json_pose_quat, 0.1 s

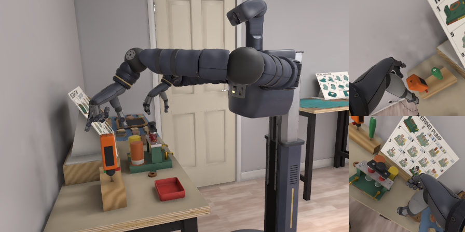R 460 -177 213, 0 -2 -100, 100 8 0, 70, tips 15 4 124, 21 89 126, 4 90 125, -13 90 122, -28 91 109. L 686 223 253, 2 -1 -100, -100 -4 -2, 68, tips 15 10 124, 16 -102 125, 6 -44 84, -10 -40 65, -21 -39 59. Base. Camera 644 990 426, -22 -95 -20, -97 23 -5
{"right": {"position": [0.460, -0.177, 0.213], "rotation": [0.006, 0.678, 0.735, -0.007], "gripper": 0.070, "thumb": [0.015, 0.004, 0.124], "index": [0.021, 0.089, 0.126], "middle": [0.004, 0.090, 0.125], "ring": [-0.013, 0.090, 0.122], "little": [-0.028, 0.091, 0.109]}, "left": {"position": [0.686, 0.223, 0.253], "rotation": [0.005, -0.720, 0.694, -0.010], "gripper": 0.068, "thumb": [0.015, 0.010, 0.124], "index": [0.016, -0.102, 0.125], "middle": [0.006, -0.044, 0.084], "ring": [-0.010, -0.040, 0.065], "little": [-0.021, -0.039, 0.059]}, "base": [0.000, 0.000, 0.000]}

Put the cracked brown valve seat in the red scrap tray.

{"right": {"thumb": [0.015, 0.005, 0.124], "index": [0.021, 0.090, 0.125], "little": [-0.028, 0.091, 0.108]}, "left": {"gripper": 0.069, "thumb": [0.015, 0.012, 0.123], "index": [0.016, -0.106, 0.124], "middle": [0.007, -0.043, 0.075], "ring": [-0.010, -0.040, 0.066]}}
